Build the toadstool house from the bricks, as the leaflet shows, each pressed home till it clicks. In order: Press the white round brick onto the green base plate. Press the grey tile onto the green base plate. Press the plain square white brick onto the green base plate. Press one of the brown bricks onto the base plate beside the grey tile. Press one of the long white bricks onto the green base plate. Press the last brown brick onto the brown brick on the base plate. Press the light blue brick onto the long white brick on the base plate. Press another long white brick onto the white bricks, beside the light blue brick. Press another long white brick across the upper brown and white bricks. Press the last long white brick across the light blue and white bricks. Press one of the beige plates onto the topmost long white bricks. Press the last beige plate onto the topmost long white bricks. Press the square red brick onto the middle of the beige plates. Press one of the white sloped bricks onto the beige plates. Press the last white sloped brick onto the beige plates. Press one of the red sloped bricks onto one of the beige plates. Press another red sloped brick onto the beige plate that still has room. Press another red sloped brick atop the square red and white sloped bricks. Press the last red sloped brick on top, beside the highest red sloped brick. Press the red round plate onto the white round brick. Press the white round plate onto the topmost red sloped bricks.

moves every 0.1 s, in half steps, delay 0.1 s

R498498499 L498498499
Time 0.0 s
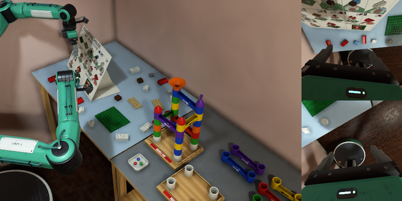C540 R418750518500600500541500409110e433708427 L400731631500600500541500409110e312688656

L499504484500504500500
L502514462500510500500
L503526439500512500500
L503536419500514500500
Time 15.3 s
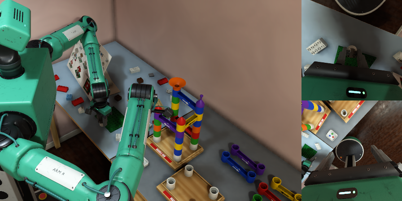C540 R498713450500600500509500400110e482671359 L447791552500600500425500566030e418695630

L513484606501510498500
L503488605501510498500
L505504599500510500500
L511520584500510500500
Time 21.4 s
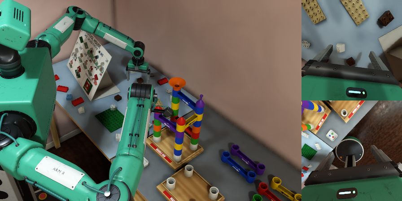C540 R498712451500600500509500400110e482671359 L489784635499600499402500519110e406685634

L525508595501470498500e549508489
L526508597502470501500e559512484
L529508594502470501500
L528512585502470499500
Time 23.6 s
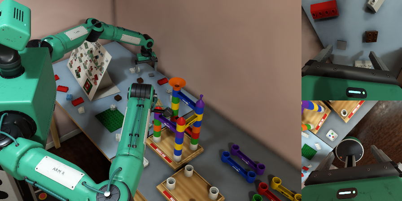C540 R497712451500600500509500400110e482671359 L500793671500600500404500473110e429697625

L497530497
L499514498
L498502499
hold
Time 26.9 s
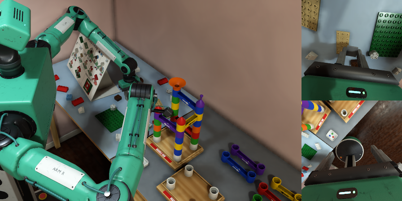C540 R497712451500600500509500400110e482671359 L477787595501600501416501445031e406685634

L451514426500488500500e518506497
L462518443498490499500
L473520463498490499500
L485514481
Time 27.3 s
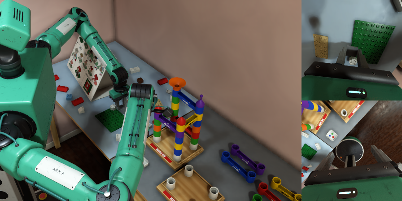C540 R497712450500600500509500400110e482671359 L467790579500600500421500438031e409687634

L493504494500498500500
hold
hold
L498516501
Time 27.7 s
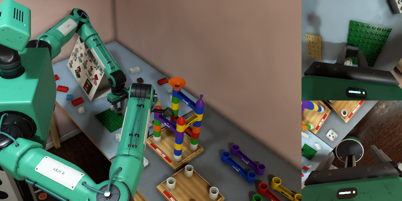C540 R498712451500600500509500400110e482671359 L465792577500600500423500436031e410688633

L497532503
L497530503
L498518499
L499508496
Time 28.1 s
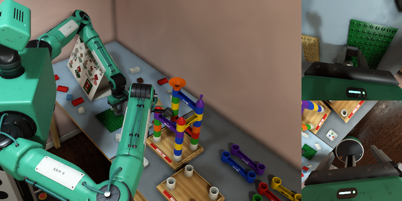C540 R498712451500600500509500400110e482671359 L464798578500600500423500436031e412689633

L502502494
L501498498
L498498501
L498500499
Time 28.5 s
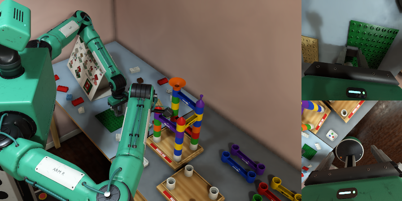C540 R498712450500600500509500400110e482671359 L465799577500600500423500436031e413690632

L499500496
hold
L497498497
L498498501
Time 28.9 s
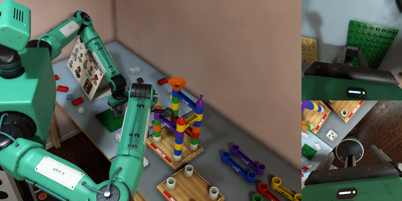C540 R498712450500600500509500400110e482671359 L465799577500600500423500436031e413690632

L501500502
L500500500
hold
L497498497
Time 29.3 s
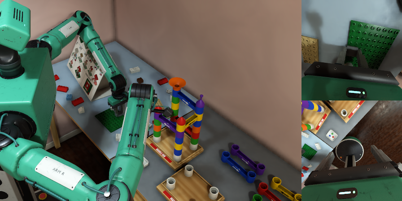C540 R497712450500600500509500400110e482671359 L465799577500600500423500436031e413690632

L497496497500500500511
hold
L498496499
hold
L500496500
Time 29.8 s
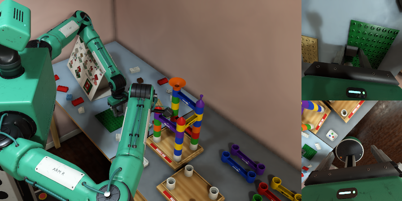C540 R497712450500600500509500400110e482671359 L464799577500600500423500436042e412690632

L501486498
L499478498
hold
hold
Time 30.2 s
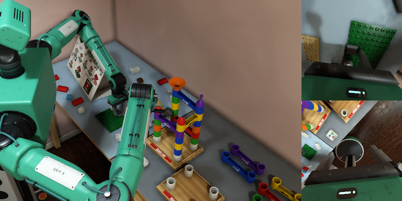C540 R498712451500600500509500400110e482671359 L465797577500600500423500436042e411689633

hold
L498498499502500501474
L498498499
L499498498500500500500
hold
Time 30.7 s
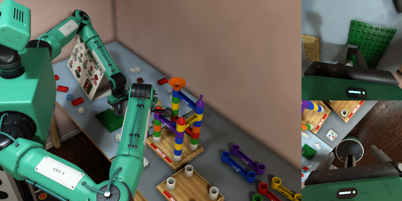C540 R498712451500600500509500400110e482671359 L465796577500600500423500436025e411689633

L498502499
L498508499
L499512498
L499512498
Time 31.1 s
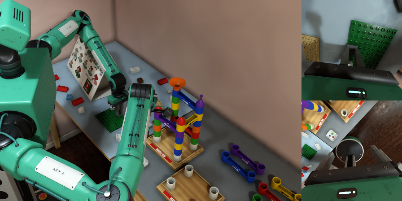C540 R497712450500600500509500400110e482671359 L465797577500600500423500436016e412690633

L498510499
L498516499
L498520499
L498524499e518504495
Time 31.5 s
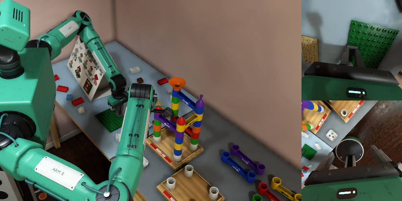C540 R497712450500600500509500400110e482671359 L465799577500600500423500436016e413690632

L498526499
hold
hold
hold
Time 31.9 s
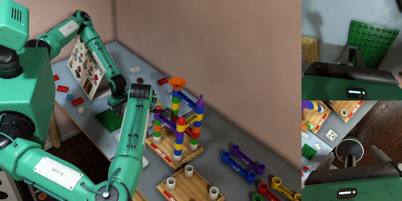C540 R497712450500600500509500400110e482671359 L465799577500600501423501436016e414690632

hold
L498512499
L498496499
L498480499
L499462502
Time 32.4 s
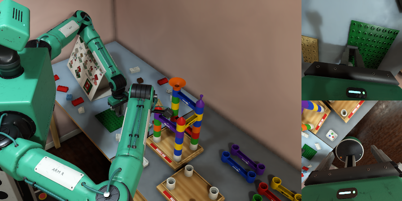C540 R498713450500600500509500400110e482671359 L465799577500600500423500436016e413690632

L507448512500498500500
L520444526500496500500
L538454548500496500500
L556466566500496500500
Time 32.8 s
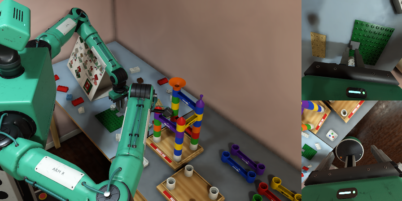C540 R497712450500600500509500400110e482670359 L467789580500600500424500435016e408686634

L562478574500496500500
L562482576501496498500
L561484578501496498500e522492496
L562486576500494500500
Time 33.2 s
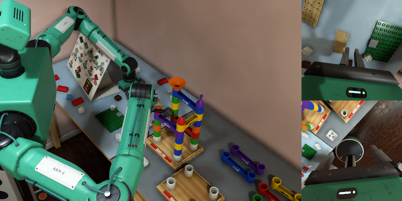C540 R498712451500600500509500400110e482670359 L480784596500600500426500433016e407685634

L563486576
L562486576502496501500
L562486576502496499500
L562486576501496498500
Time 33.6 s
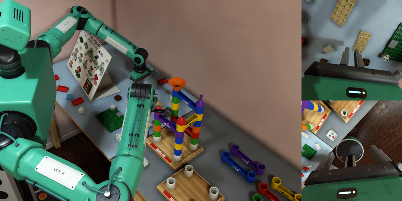C540 R498712451500600500509500400110e482671359 L492782611499600499428499431016e413684633

L562486576501496498500
L560486573502494499500e555504481
L551488562e554504480
L540488549502496499500e545504482
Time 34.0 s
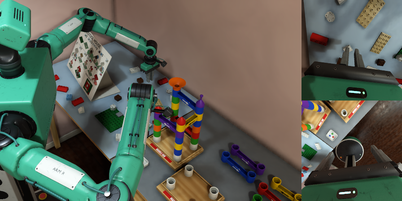C540 R497712451500600500509500400110e482671359 L506779628500600499430499428016e422685630

L520492526
hold
L498498499500500500500
hold
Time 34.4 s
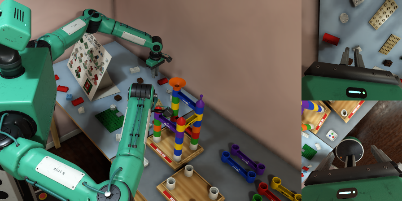C540 R498712451500600500509500400110e482671359 L513778637500600500432500426016e428685627

hold
B501499500
L497496497 B505494500
B512484500
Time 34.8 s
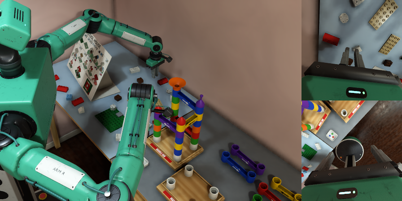C540 R498712450500600500509500400110e482671359 L513778637500600500432500426016e428685627

B521473500
B529464500
B535458500
B537454501
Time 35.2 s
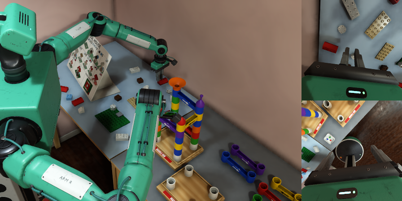C540 R507712441500600499509499400110e491671349 L522778627500600500432500427016e437685617

B537454501
B535456500
B532461500
B525469500
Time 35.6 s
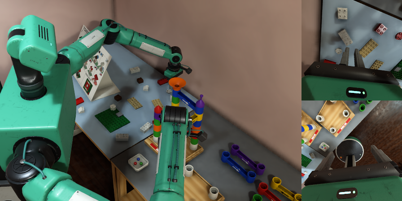C540 R525713422500600500509500400110e509671331 L540778609500600500432500426016e454685599

B517480500
B508491500
hold
hold
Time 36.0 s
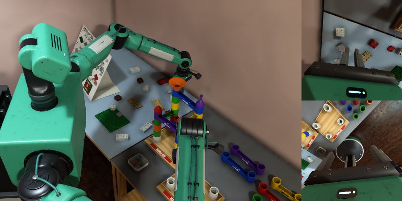C540 R534713413500600500509500400110e518670322 L549777600500600500432500426016e463685590

hold
hold
hold
hold
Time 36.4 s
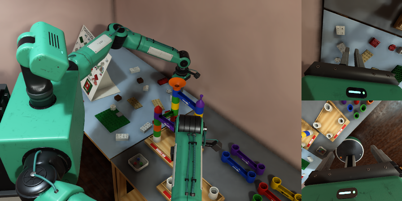C540 R533712414500600499509499400110e518671323 L548778601500600500432500426016e463685591

hold
hold
hold
hold
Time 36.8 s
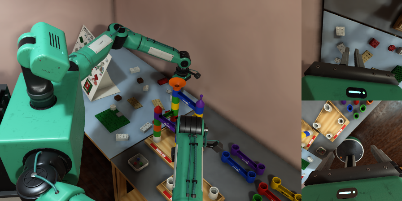C540 R533712414500600500509500400110e518671322 L548778601500600500432500426016e463685590

E512502
E537505
E570509
E603512
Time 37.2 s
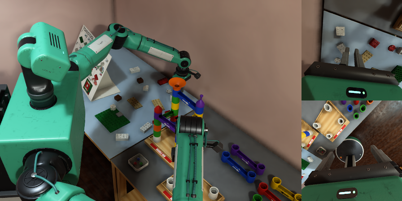C540 R533712414500600500509500400110e518671322 L548778601500600500432500426016e463685590

E627515
E640517
E640518
E627516
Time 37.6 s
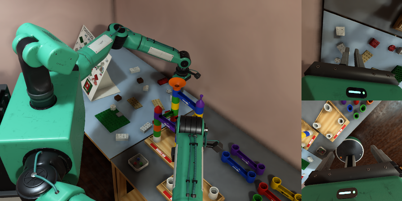C540 R533712414500600500509500400110e518671322 L548778601500600500432500426016e463685590

E602513
E568509
hold
hold
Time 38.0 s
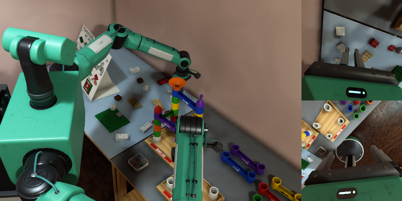C540 R533712414500600500509500400110e518671322 L548778601500600500432500426016e463685590

hold
hold
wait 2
L500498498
L514500497500496500500
